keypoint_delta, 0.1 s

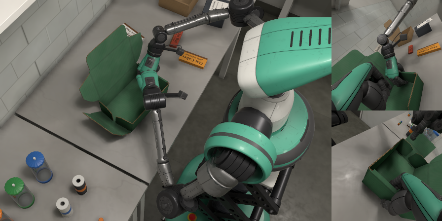R 24 1301 930, 7 99 10, -46 12 -88, 4, tips 15 37 124, 21 57 125, 4 55 123, -12 55 121, -27 54 109. L 16 1171 815, -6 94 34, 15 34 -93, 0, tips 21 -44 80, 17 -47 124, 6 -43 74, -10 -40 66, -22 -39 60. Base. Camera 1321, 5 85 52, 100 -6 0

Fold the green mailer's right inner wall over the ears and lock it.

R500501500497501496502500504t499513495i500493498m500496498r500500500l500500500 L529512538490500499484500497t500500500i499499501m500500500r500500500l500500501
